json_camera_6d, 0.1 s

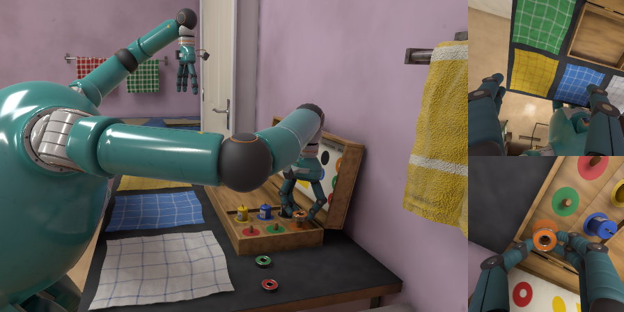R 168 139 817, -2 97 26, -77 -18 61, 30, tips 0 -27 145, 12 23 146, -12 18 146. L -166 -241 1170, -2 97 25, 45 23 -86, 126, tips 0 75 145, 12 -74 147, -12 -74 147. Base. Camera 413, 2 -97 -25
{"right": {"position": [0.168, 0.139, 0.817], "rotation": [-0.635, 0.186, -0.750, -0.772, -0.178, 0.610], "gripper": 0.030, "thumb": [0.000, -0.027, 0.145], "index": [0.012, 0.023, 0.146], "middle": [-0.012, 0.018, 0.146]}, "left": {"position": [-0.166, -0.241, 1.170], "rotation": [0.894, -0.098, 0.438, 0.448, 0.234, -0.863], "gripper": 0.126, "thumb": [0.000, 0.075, 0.145], "index": [0.012, -0.074, 0.147], "middle": [-0.012, -0.074, 0.147]}, "base": [0.000, 0.000, 0.000]}

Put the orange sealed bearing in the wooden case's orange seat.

{"right": {"position": [0.168, 0.139, 0.818], "rotation": [-0.636, 0.187, -0.749, -0.771, -0.179, 0.611], "gripper": 0.015, "thumb": [0.000, -0.016, 0.142], "index": [0.012, 0.014, 0.144], "middle": [-0.012, 0.010, 0.144]}, "left": {"position": [-0.166, -0.241, 1.170], "rotation": [0.894, -0.098, 0.438, 0.448, 0.233, -0.863], "gripper": 0.126, "thumb": [0.000, 0.075, 0.145], "index": [0.012, -0.074, 0.147], "middle": [-0.012, -0.074, 0.147]}, "base": [0.000, 0.000, 0.001]}
